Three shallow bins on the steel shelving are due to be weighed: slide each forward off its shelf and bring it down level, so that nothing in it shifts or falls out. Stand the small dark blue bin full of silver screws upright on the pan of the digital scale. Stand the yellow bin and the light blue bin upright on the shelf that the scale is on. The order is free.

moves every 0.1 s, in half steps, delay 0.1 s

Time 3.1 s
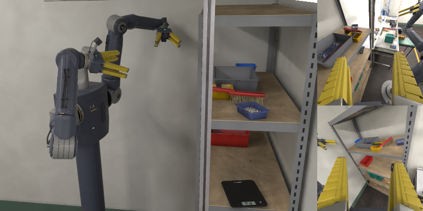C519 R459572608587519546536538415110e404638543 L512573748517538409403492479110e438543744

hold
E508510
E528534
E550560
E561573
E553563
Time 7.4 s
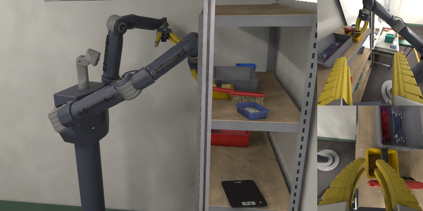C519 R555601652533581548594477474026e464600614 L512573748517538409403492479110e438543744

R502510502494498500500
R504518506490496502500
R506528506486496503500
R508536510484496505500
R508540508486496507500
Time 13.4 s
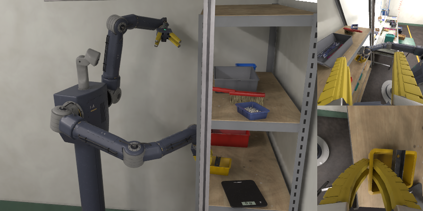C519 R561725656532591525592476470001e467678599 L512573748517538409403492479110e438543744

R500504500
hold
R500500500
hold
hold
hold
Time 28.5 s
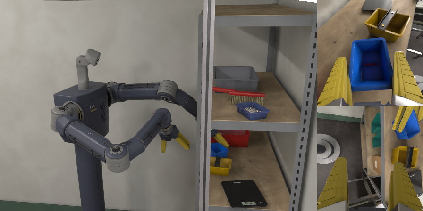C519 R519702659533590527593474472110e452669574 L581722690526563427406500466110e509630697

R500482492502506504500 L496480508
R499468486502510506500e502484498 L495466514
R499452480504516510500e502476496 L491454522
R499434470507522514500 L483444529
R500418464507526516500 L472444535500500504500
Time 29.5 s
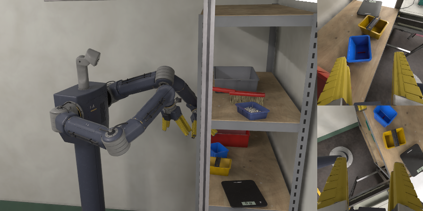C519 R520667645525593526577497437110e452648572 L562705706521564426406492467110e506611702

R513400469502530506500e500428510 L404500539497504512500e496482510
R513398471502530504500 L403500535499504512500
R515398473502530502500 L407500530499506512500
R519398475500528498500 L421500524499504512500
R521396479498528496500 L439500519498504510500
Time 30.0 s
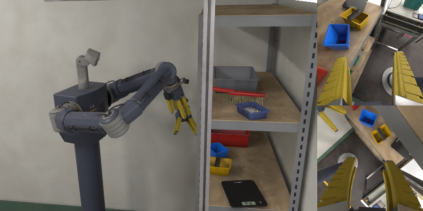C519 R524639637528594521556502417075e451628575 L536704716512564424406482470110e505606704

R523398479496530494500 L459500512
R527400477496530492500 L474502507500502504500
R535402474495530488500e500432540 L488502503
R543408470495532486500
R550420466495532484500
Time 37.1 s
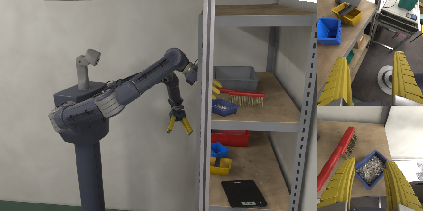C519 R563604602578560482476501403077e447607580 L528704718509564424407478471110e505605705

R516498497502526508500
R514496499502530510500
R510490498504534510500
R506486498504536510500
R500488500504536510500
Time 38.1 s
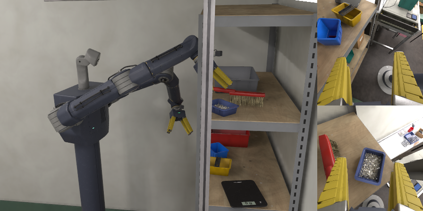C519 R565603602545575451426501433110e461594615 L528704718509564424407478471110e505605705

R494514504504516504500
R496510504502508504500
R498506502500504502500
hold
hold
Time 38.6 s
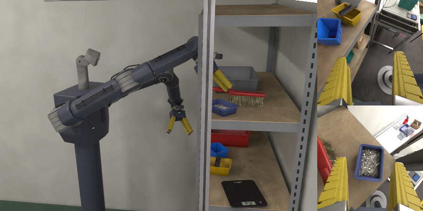C519 R564606603538577449419500441110e463595621 L528704718509564424407478471110e505605705

hold
R500510498
R502520494500502500500
R504532490502504500500
R506540490502504500500
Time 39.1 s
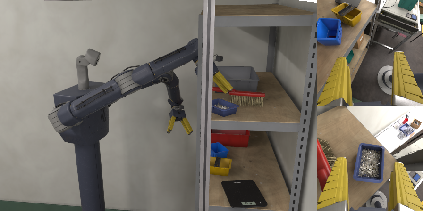C519 R564610602537577448419500442110e464597619 L528704718509564424407478471110e505605705

R505542488
R506540490500502500460
R506532492500500500460e499508488
R504522496500500500460e500504492
R500512498
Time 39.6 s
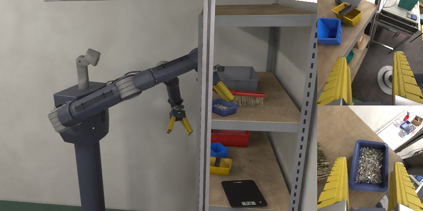C519 R566619599536577448418500443110e464600614 L528704718509564424407478471110e505605705

R500504500500500500460
R500500500500500500463
hold
R500498500
hold
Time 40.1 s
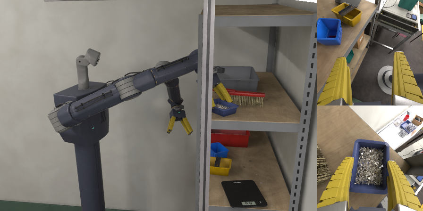C519 R566620599536577448418500443082e464601613 L528704718509564424407478471110e505605705

hold
hold
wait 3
R500496500
hold
hold
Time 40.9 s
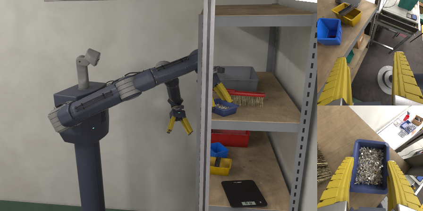C519 R566620599536577448418500443082e464601613 L528704718509564424407478471110e505605705

R498498502
hold
R492498504500498500500
R482498511500496500500
R463498520500494500500
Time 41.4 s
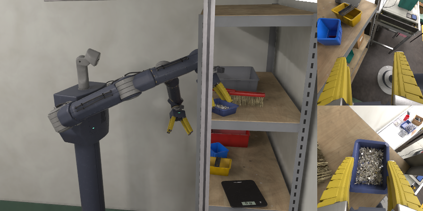C519 R565620600536577448418500443082e463600612 L528704718509564424407478471110e505605705

R447498528500492500500
R431496533502488502500
R424498536502486502500
R417498532502484502500
R415500530500484502500
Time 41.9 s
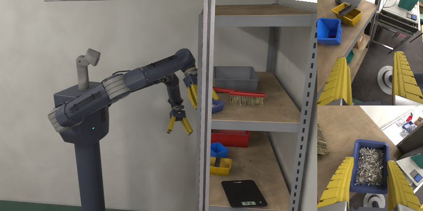C519 R550620607542577452424500435082e452595596 L528704718508564424407478471110e505605705

R415498526500482502500
R413498522502480502500
R413498516502478502500
R414500512502478502500
R426506507500480502500
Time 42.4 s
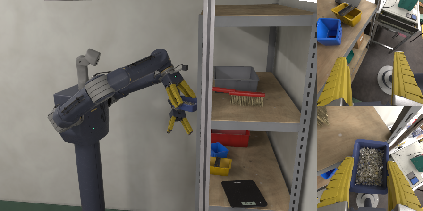C519 R527620613550577460437500422082e436592580 L528704718508564424407478471110e505605705

R444514503500484502500e464518460
R470534501502484502500
R494558500500486502500
R516580497500488502500
R530592495500488500500
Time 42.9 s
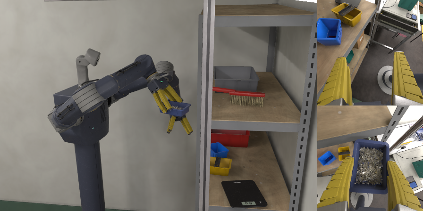C519 R514627614555577468451500413082e428599568 L528704718509564424407478471110e505605705

R536598494500488500500
R536600494500488500500
R532602497500488500500
R528602497500488500500
R524604497500488500500
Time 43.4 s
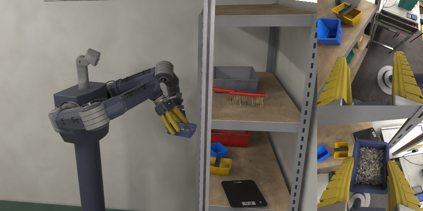C519 R524655613558578475460499408082e434618563 L528704718509564424407478471110e505605705

R518606497502486500500
R512606497502486500500
R510604500500486498500
R512604499500486498500
R516604497500488500500
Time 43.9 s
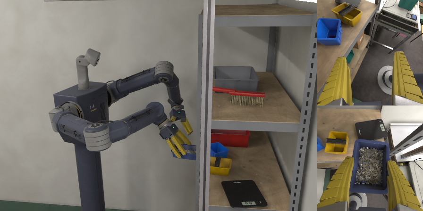C519 R528684613561578483472500404082e435639558 L528704718509564424407478471110e505605705

R530596493500490500500
R548586490500492500500
R565568483
R579548478
R589524478500504498500
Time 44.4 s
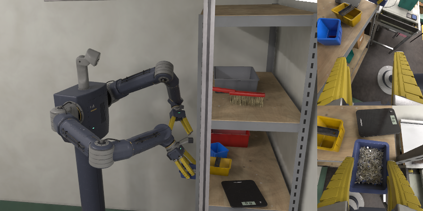C519 R539709610561578488481500402082e439657560 L528704718509564424407478471110e505605705

R593510478500508498500e552506546
R595502476498508498500
R595498476498508498500
R595498476500510498500
R597496475500510498500
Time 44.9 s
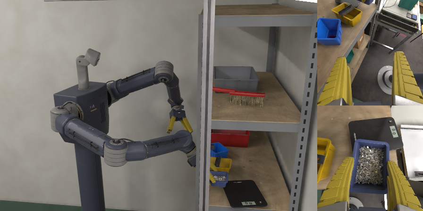C519 R564714604561578484475500403082e452661573 L528704718509564424407478471110e505605705

R595496476500510498500
R591496478498508498500
R579500480498508498500
R567506485498508498500
R544514490
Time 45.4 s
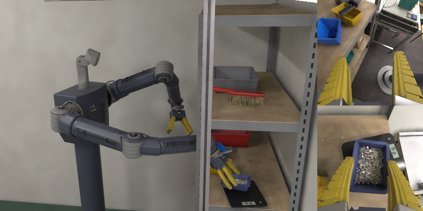C519 R589716598559578480468500405082e469663597 L528704718509564424407478471110e505605705

R522518497
R508516498
R504512500500500500523
R502506500
R500502502
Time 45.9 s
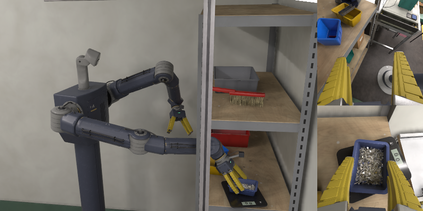C519 R595721597559578478466500406082e474666610 L528704718509564424407478471110e505605705

R498500500500502500500
hold
hold
hold
hold
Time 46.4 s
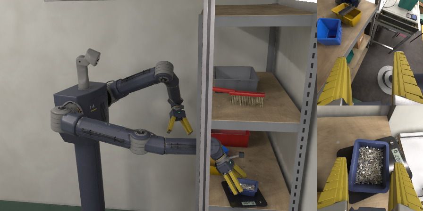C519 R595721597559578478465500406110e474667610 L528704718509564424407478471110e505605705

hold
hold
hold
R500502500
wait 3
R498492500
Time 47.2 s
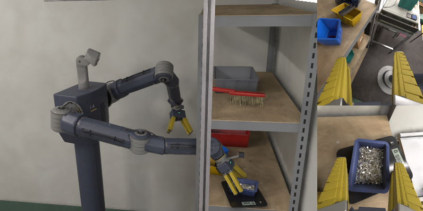C519 R595722597559578478465500406110e474667610 L528704718509564424407478471110e505605705

R496480500
R490464502
R484452507502498500500
R468450511502496500500
R451458518504494502500
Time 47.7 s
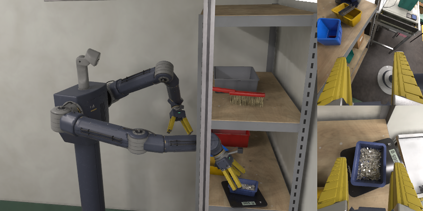C519 R593714598559578478466500406110e472663603 L528704718509564424407478471110e505605705

R431478525508492504500
R417498530510488506500
R407506532512488505500
R403504531512488505500
R401502529510488504500
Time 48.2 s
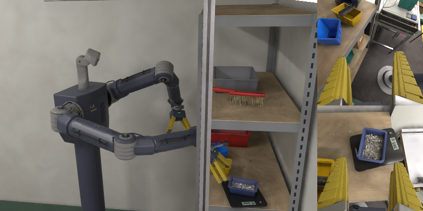C519 R574709604559580488473505404110e459659580 L528704718508564424407478471110e505605705

R401500527510490504500
R401498527508492506500
R401498527508492506500
R405496524508490504500
R409496520508492504500
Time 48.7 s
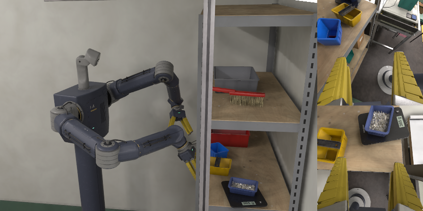C519 R547708611558582499481512403110e442659563 L528704718509564424407478471110e505605705

R425496517506494504500
R441498515504494504500
R460498510504496504500
R476500507
hold
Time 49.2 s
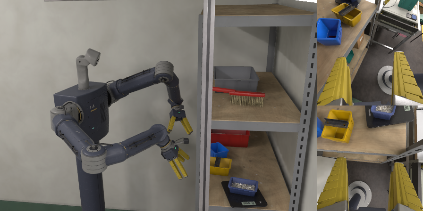C519 R528707615556583506486516402110e430659555 L528704718509564424407478471110e505605705

R498500500
R500500500
hold
hold
hold
